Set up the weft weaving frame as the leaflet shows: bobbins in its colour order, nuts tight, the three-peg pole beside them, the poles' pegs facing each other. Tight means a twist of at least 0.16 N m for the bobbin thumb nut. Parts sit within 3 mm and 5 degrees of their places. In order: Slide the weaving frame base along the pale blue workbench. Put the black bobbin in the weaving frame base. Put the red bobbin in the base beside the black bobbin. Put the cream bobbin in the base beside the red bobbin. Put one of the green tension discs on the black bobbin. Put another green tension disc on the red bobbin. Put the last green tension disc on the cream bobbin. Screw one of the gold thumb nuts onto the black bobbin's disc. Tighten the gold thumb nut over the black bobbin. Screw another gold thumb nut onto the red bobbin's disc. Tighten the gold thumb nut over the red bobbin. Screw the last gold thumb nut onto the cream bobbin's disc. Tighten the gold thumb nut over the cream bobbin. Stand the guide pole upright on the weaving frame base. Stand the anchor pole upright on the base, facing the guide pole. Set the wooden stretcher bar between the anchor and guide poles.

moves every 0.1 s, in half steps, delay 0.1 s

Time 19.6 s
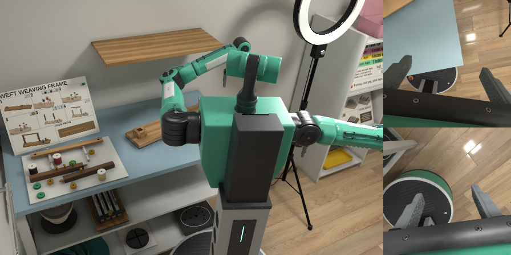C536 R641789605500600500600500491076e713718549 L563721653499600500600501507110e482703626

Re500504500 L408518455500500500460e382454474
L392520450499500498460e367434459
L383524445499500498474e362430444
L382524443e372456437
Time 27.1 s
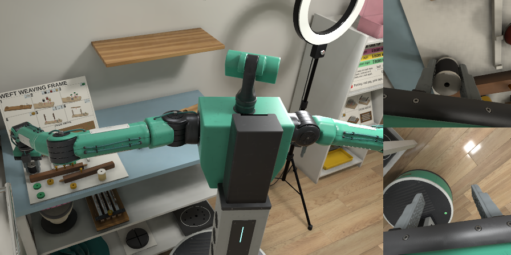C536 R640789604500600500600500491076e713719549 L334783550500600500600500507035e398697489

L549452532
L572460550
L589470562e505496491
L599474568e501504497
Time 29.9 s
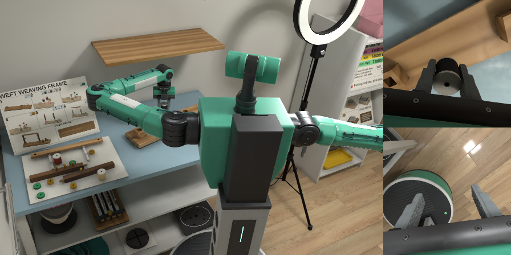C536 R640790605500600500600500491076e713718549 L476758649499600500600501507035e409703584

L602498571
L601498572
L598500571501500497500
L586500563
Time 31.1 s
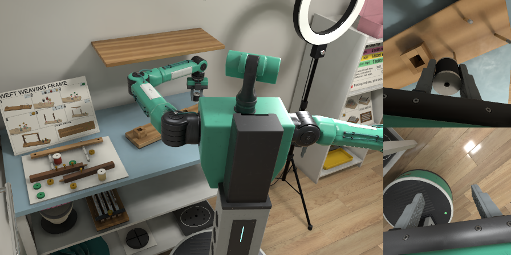C536 R641790605500600500600500491076e713718549 L516759677500600500600500507035e445703616

hold
L496498497
L494498496
hold
L496500497
hold
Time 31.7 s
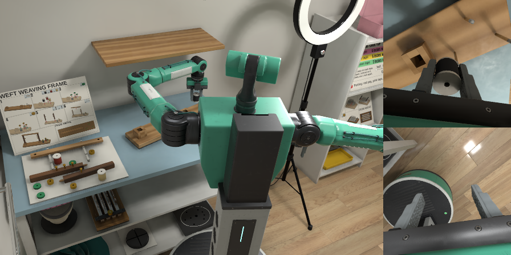C536 R641790605500600500600500491076e713718549 L515759677500600500600500507035e445703615

hold
L505500496
L513504494
L522510494
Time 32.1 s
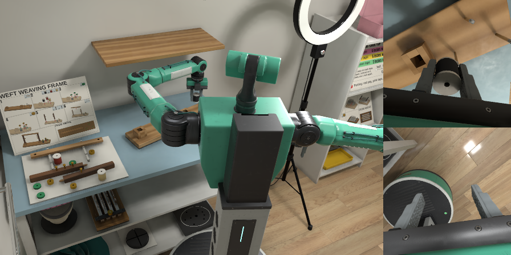C536 R641790605500600500600500491076e713718549 L515759677500600500600500507035e445703616

L524514495
L517518494
L505520496
L498520496
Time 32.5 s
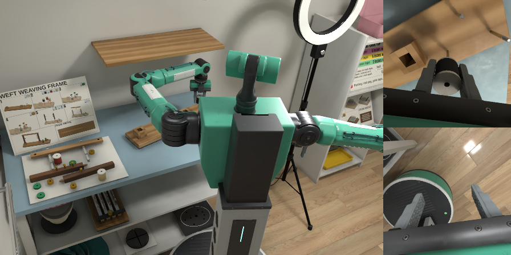C536 R641790605500600500600500491076e713718549 L520762676500600500600500507035e448705617

L499518498
L499518498
L499518498
L497514499
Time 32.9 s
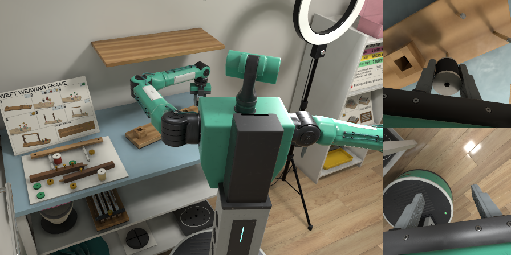C536 R641790605500600500600500491076e713718549 L520767676500600500600500507035e448707617

L497508499
hold
hold
hold
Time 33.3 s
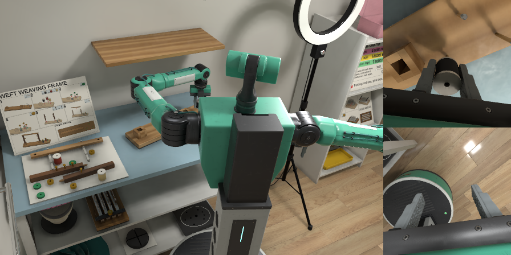C536 R641790605500600500600500491076e713718549 L520769676500600500600500507035e448709617

L496506497
L496516497
L497532499
L497542499
L497542499
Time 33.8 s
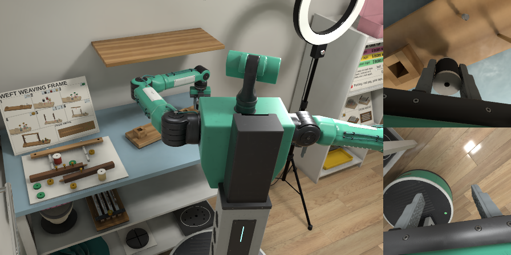C536 R641790605500600500600500491076e713718549 L520772676500600500600500507035e448710617

L497534499
L497522499
L497512499500500500513
L497504499
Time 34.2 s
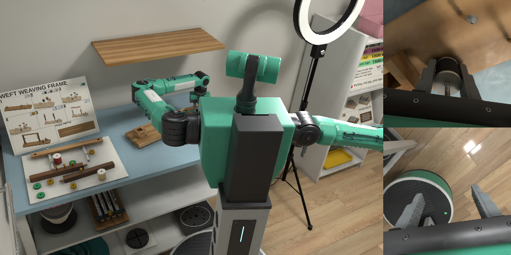C536 R641790605500600500600500491076e713718549 L520780676500600500600500507035e449714616

hold
hold
hold
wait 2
L499490498
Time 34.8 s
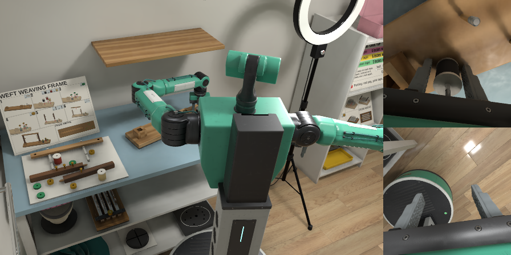C536 R641790605500600500600500491076e713718549 L520781676500600500600500507048e449715616

L498480496e501488502
L498464496e499478503
L498452496e499476503
L497438495e496474502
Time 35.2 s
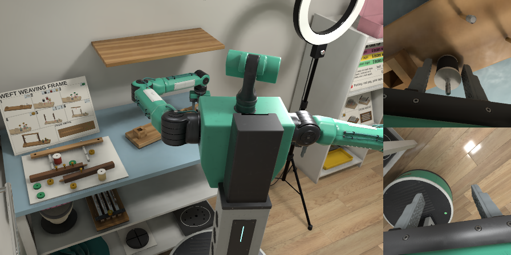C536 R641790605500600500600500491076e713718549 L520778676500600500600500507048e448712617

L491430491e488466497
L480440476500502500500
L465454459500504500504
L446478437500506500500
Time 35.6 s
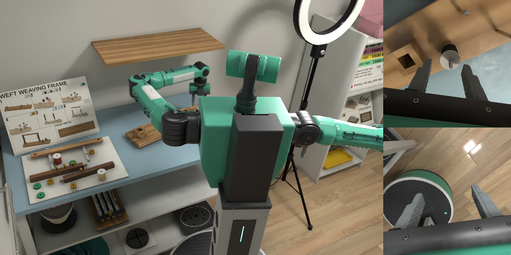C536 R641790605500600500600500491076e713718549 L518764674500600500600500506048e445706616

L428496419500508500500
L417510404500510500500
L414514399499510498500e407504420
L412516398497510499500e410500412
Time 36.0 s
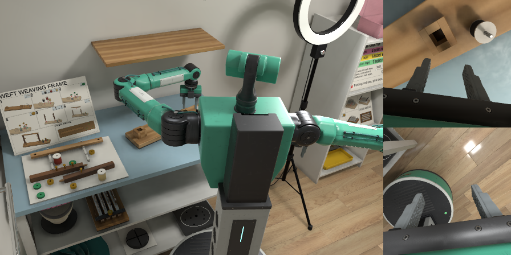C536 R640790605500600500600500491076e713718549 L505762659500600501600500501052e428705604

L411516396498510501500
L411518396498510501500
L410516399498512501500
L404512406498514501500
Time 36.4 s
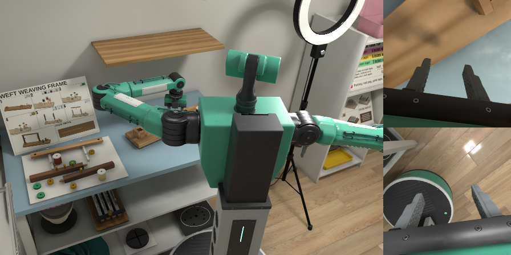C536 R640790605500600500600500491076e713718548 L488765640500600501600500494052e409706584

L398508411498516501500
L392506418500520500500
L389502425500522500500
L385500426498524501500
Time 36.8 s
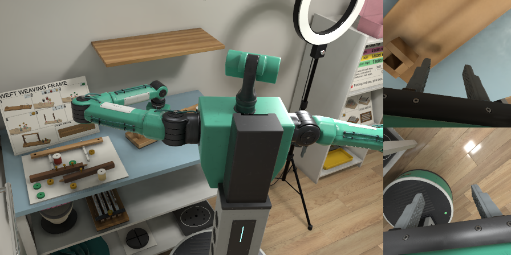C536 R640790605500600500600500491076e713718549 L465767619500600501598500481052e395704557

L386500428498524501500
L386500428501524502500
L387500430501524502500
L385498431498526501500e509482380
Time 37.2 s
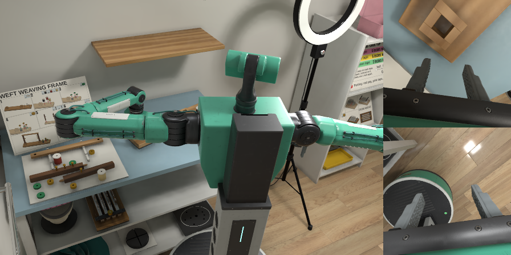C536 R640789604500600500600500491076e713718549 L443768606500600500594500466052e391700526

L384500433498528501500e516486390
L382502439501528502500e522490401
L379504442501530502500e522490416
L378504445499532503500
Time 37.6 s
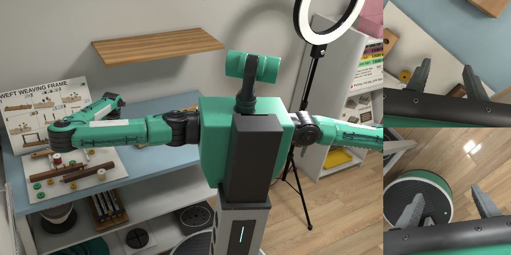C536 R640789605500600500600500491076e713718549 L419768593501600500586500449052e394697502

L377504450501534502500
L377504450501534502500
L377504450499534503500e511498472
L377504452499534503500e507504483
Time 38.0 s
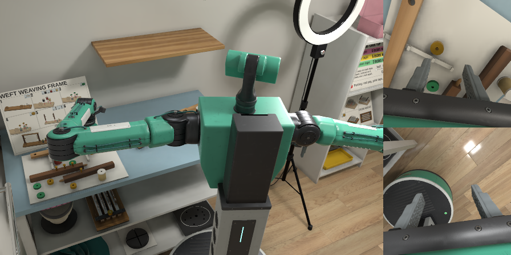C536 R640789604500600500600500491076e713718549 L389769581500600500569500428052e398694490

L380506453501532502500e503506492
L395504457500528500500
L415502465501524502500
L441502475499518503500
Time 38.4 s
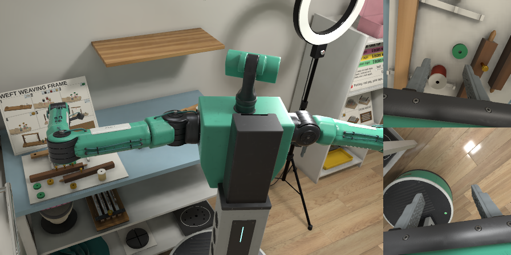C536 R640789605500600500600500491076e713718549 L364770571501600500551500414052e399695487

L464500486499512503500
L484498494
hold
hold
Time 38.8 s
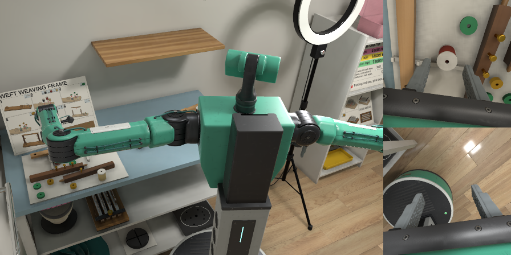C536 R640789605500600500600500491076e713718549 L355771568500600500543500410052e399695488

hold
hold
hold
L504498500
hold
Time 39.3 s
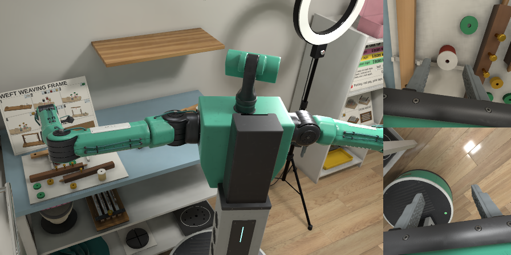C536 R640789604500600500600500491076e713718549 L355771568500600500543500410052e399695488

hold
hold
L501506497
L501516497
L502536499
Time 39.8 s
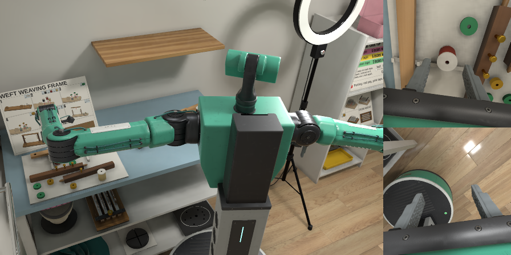C536 R640789604500600500600500491076e713718549 L355772568500600500543500410052e399695488

L502550499
L501554497
L501546497e493510514
L502530499
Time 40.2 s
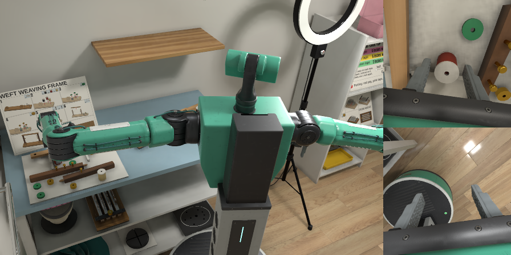C536 R640789605500600500600500491076e713718549 L355781568500600500543500410052e397695491

L502514499
hold
hold
L502498499500500500460
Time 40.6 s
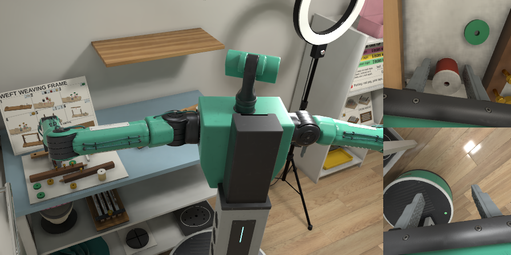C536 R640789604500600500600500491076e713718549 L356786568500600500543500410052e397696492

L502498499500500500460
L501498497500500500462
hold
hold
hold
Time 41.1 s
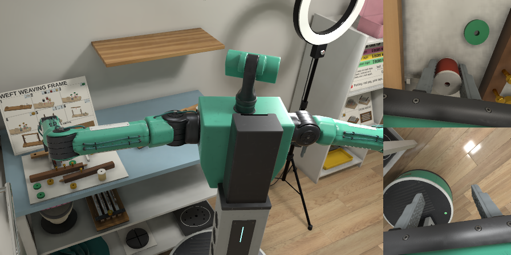C536 R640789604500600500600500491076e713718549 L356786568500600500543500410034e397696492

L502490499
L504480500
L512464503500498500500
L526448508500494500500
L547430515500490500500
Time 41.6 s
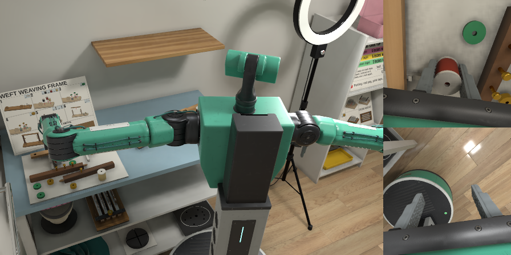C536 R640789605500600500600500491076e713718549 L357782568500600500543500410034e398695491

L568418521500488500500
L584412527502484499500e510498480
L592412531501482497500e506502488
L598410533499482498500e500504500
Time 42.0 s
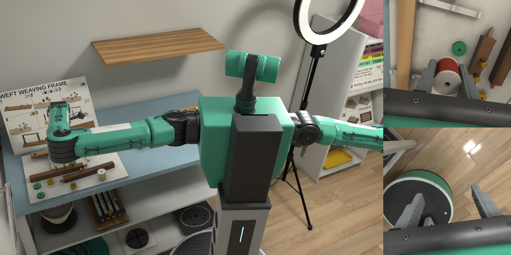C536 R640789604500600500600500491076e713719549 L367769572499600500550500413034e400694486

L597410536499482498500e494502512
L598414533499480498500e492506515
L598414533501480497500e488508530
L598424538501482497500e482510542
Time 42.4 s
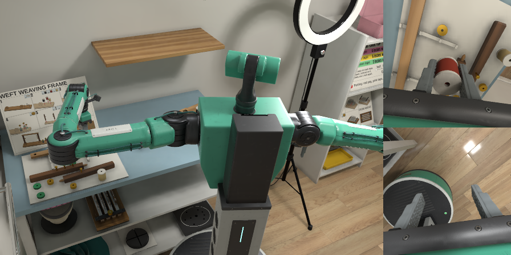C536 R640789605500600500600500491076e713719549 L389748580499600500563501422034e399695487

L599440546499484498500
L598466557499488498500
L598490566499490498500
L596512576499490498500
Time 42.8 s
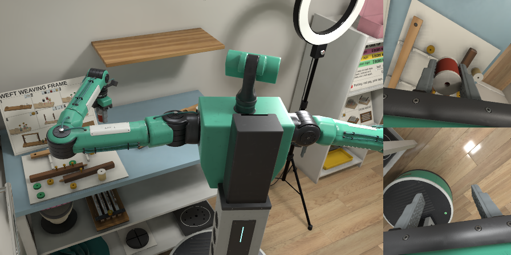C536 R640789604500600500600500491076e713719549 L407736587499600500571501430034e395696498

L596528581501492497500
L598534584502494499500
L598534584502494499500
L598536584500494500500
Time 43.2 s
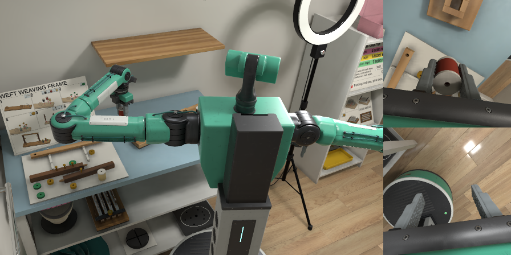C536 R640789605500600500600500491076e713718549 L430741606500600500576500435034e391698522

L595536583500494500500
L595536583502492499500e522518629
L595536583502492499500e532516627
L595534583502494499500e542524626
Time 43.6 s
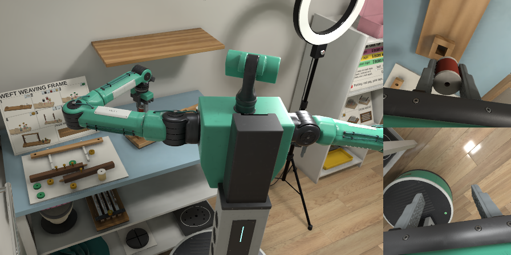C536 R640790605500600500600500491076e713718549 L448748621500600499578500438034e394702551

L598534584502494499500e552530624
L596534585502492499500e561526619
L593532584502492499500e566520610
L592524587502492499500
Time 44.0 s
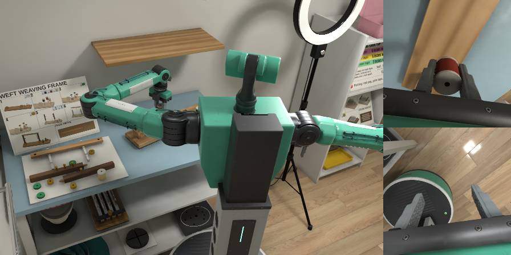C536 R640789605500600500600500491076e713718549 L469756639500600499582500442034e405708577

L593516589502490499500
L592508591502488499500
L591500594503486501500
L589494595503486501500
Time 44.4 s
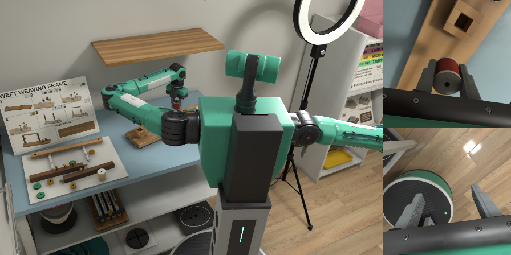C536 R640790605500600500600500491076e713718549 L489761658500600499586499448034e422711598

L589492595502486499500e609492579
L589492593502486499500e614488572
L586492592502486499500e619488563
L576492581502488499500
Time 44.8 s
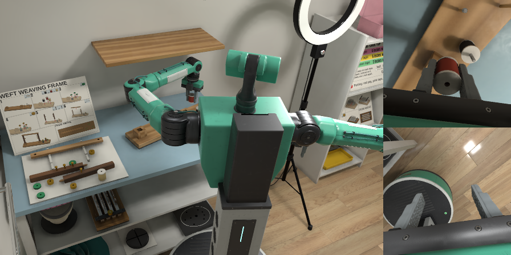C536 R641790605500600500600500491076e713718549 L512760680500600499591500458034e445710615

L560492566503490501500
L540494547503492501500
L521494530
L504496513502498499500
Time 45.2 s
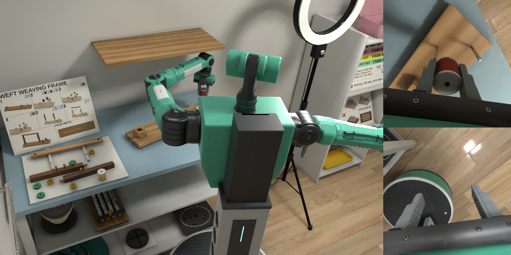C536 R641790605500600500600500491076e713718549 L526760694499600499594500466034e466708623

hold
hold
hold
hold
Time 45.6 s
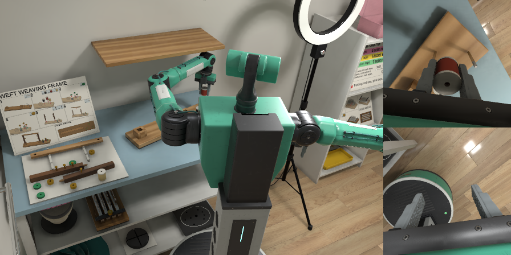C536 R641790605500600500600500491076e713718549 L527759696500600500594500466034e468708624

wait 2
L496498495
hold
L496498497
hold
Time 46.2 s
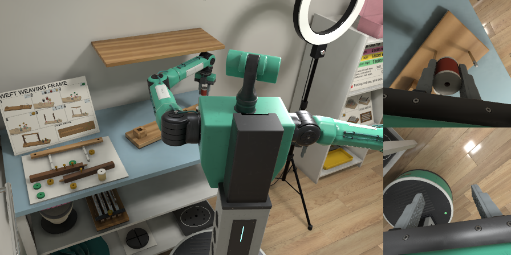C536 R641790605500600500600500491076e713718548 L527760696500600500594500467034e467708624

hold
L490498498
L480500496
L471504494
L468508493
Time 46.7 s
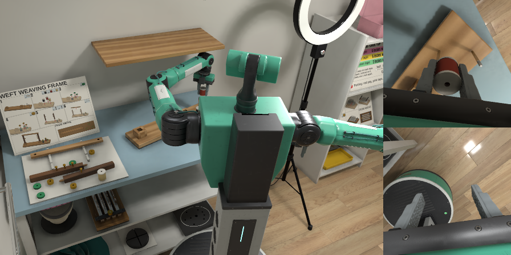C536 R641790605500600500600500491076e713718549 L524760696500600500594500467034e466708623

L473512495
L486518498
L495520498
L498520496
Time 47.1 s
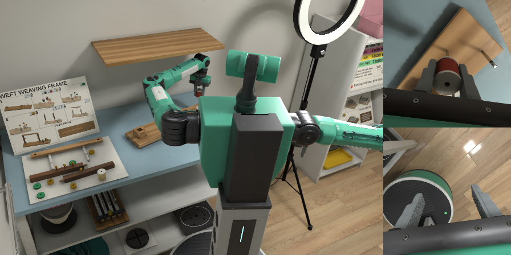C536 R640790605500600500600500491076e713718548 L520763696500600500594500466034e462710622

L496520497
L497518499
L497514499
L499510498
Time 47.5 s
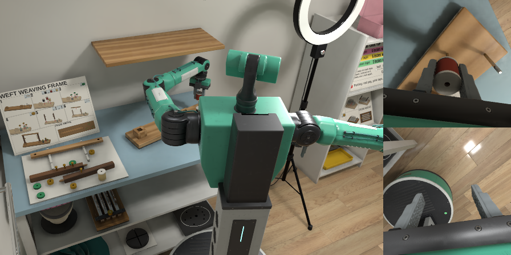C536 R641790605500600500600500491076e713718548 L520767696500600500594500466034e462713622

hold
hold
L498502496
L498496496e501492502
L498498496
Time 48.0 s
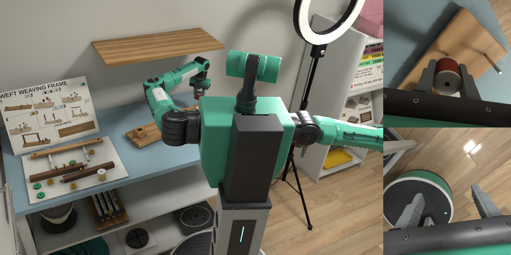C536 R641790604500600500600500491076e713718549 L520767696500600500594500466034e463713622

L498500496
L500500496
L500502496
L498504496
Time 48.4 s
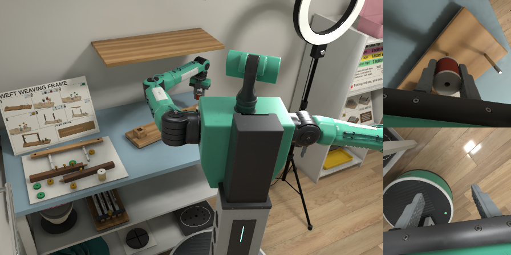C536 R641790605500600500600500491076e713718549 L520767695500600500594500467034e462712622

L497502499
L497502499
hold
L499500498
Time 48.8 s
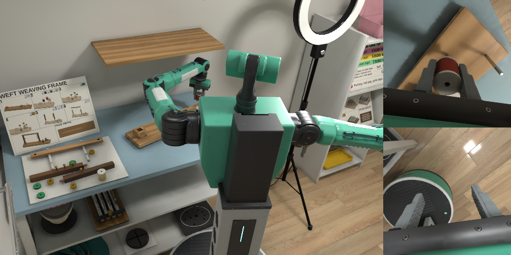C536 R641790605500600500600500491076e713718549 L520768695500600500594500466034e462712622

hold
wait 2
L498506496
L498516496
L496530497
